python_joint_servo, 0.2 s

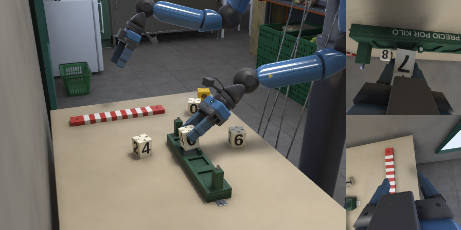R joints 11 15 89 12 -74 -14, 641 -274 178, 54 11 -84, 7 -99 -8, 78. L joints -10 -11 94 -23 -31 -159, 530 180 85, 81 6 -59, 1 99 12, 47. Torso joints 815. Base. Camera 868 1059 579, -28 -86 -42, -95 32 -1
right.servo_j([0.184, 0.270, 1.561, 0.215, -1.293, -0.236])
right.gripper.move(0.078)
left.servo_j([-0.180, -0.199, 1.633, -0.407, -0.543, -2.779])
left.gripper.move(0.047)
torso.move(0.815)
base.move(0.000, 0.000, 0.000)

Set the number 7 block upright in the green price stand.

left.servo_j([-0.181, -0.200, 1.630, -0.416, -0.537, -2.771])
left.gripper.move(0.033)
